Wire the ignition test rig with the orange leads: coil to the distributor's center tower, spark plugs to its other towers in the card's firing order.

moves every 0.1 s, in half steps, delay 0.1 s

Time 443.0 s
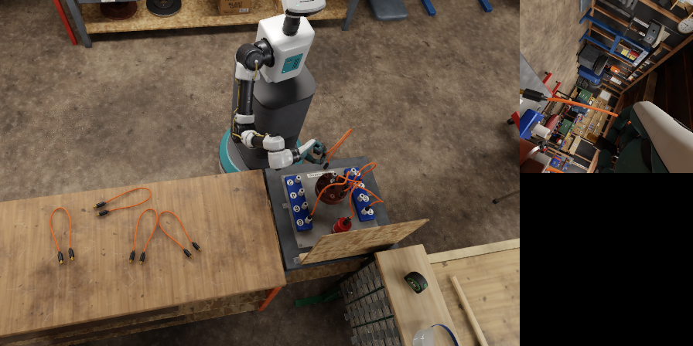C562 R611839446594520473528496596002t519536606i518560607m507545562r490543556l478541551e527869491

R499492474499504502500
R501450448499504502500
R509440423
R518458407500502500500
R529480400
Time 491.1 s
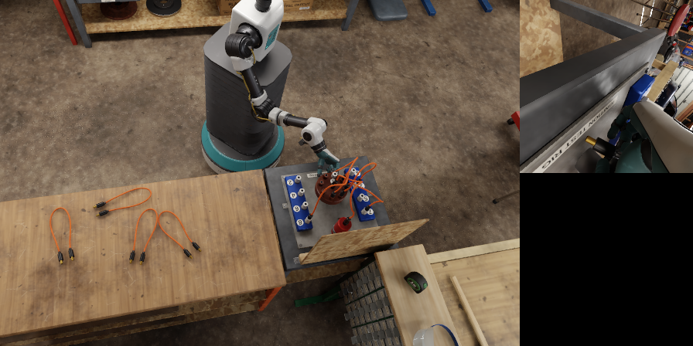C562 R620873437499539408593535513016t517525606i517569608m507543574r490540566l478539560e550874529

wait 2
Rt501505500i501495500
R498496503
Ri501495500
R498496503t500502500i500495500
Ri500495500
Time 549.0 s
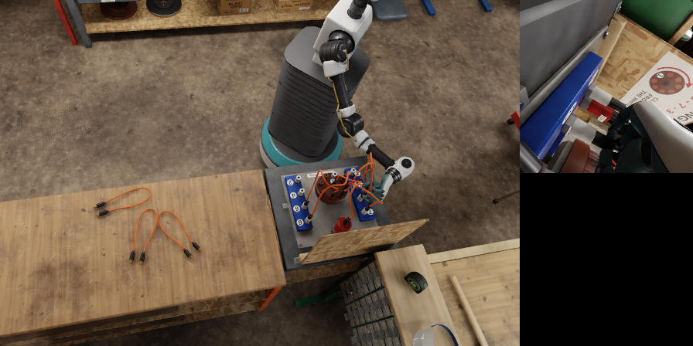C562 R650857416401517498502499400001t518537605i519561607m506545563r490543556l478542551e649857502

R500496503t499492502i499505500m500498508r500498505l501497506
R500496500t498488503i498508500m500500506r500499508l501498505
R507494500501500498500t498488503i498509500m500500506l500499503
R519494501t499493500m500500504r500500504l500500502
R532492504t500499498i500501500r500500502l500500502
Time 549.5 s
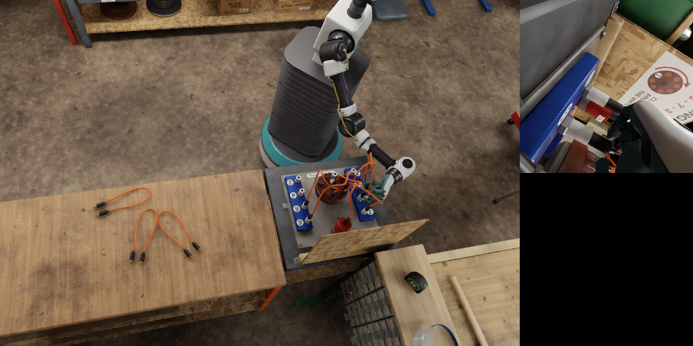C562 R652856415402517498501499400017t517524608i517569608m506544573r490540565l478540557e651855501

R540486502
R544480505
R541476505l501500501
R526482504
Rl501499501
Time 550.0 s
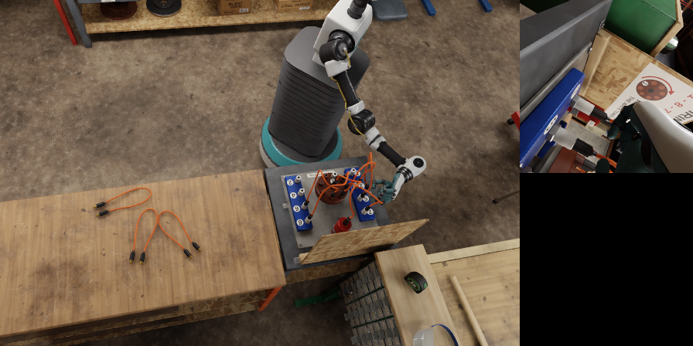C562 R662853415402518498502499400016t517525606i517569607m506543574r490540566l479540559e660848501

R500496503
hold
hold
R519490519500494497500
R541484535498486493500
R564480552497480490500
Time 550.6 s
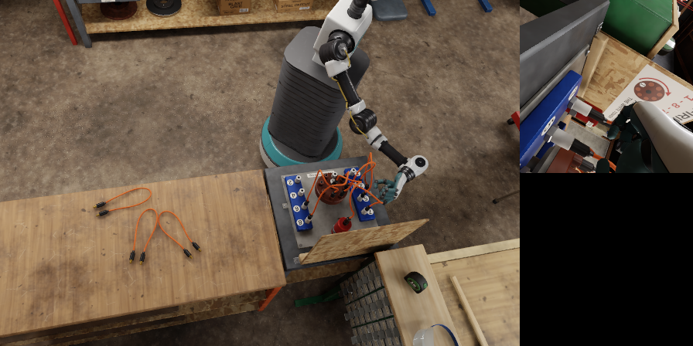C562 R665852417402519495504499400016t517525606i517569608m506543574r490540566l479539560e661850504

R577476561497476488500
R583474566498474486500
R585472567499474484500
R584472564497474483500
R584474564497476483500
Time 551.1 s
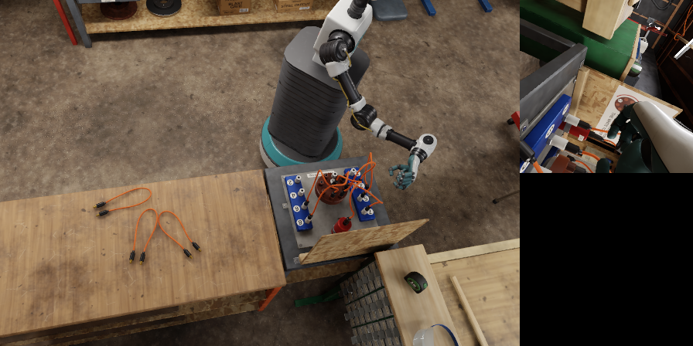C562 R683848430407529476524496403016t517525606i517569608m506543574r490540566l479539560e666856514

R583474566497476483500
R582474565497476483500
R583474566497476483500
R583474563497478483500
R583474563499478482500
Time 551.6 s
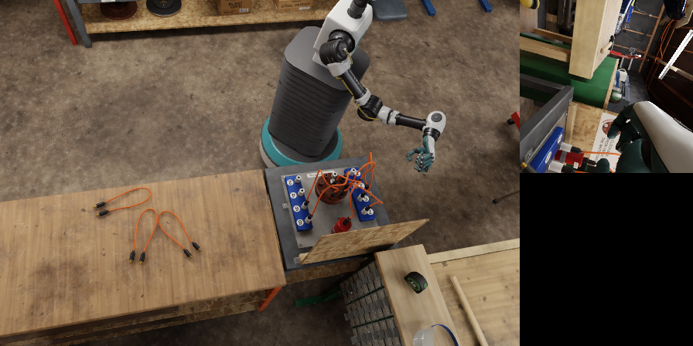C562 R706842445420541456543489411016t517525606i517569608m506543574r490540566l479539560e676857529

R583474563499480482500
R583472563499480482500
R580474561499480482500
R567478554497484483500
R551482542499488487500
